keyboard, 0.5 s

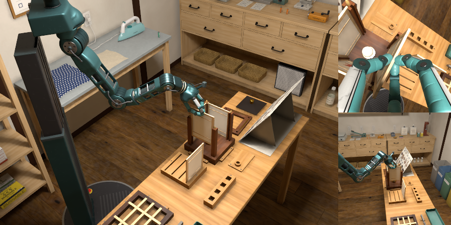R 101 1112 1344, 50 81 -29, -58 6 -81, 2, tips 0 -13 153, 7 4 151, -6 4 152. Base. Camera 1407, -3 63 77, 100 5 0

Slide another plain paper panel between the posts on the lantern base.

> f58 x2
